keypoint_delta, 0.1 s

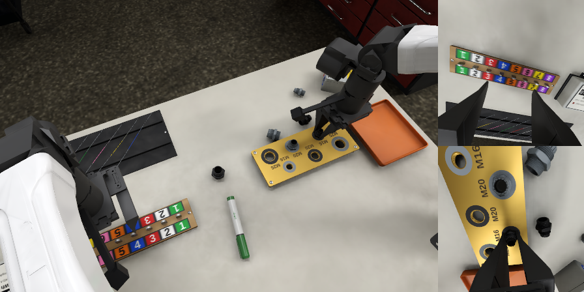R 236 580 345, -1 100 0, -45 0 89, 19. L -205 497 80, -5 100 -2, -88 -5 -47, 75. Camera 612, -2 88 47, 100 3 0

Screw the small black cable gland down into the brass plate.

R500499501504501483495500516 L500500500500500500500500500
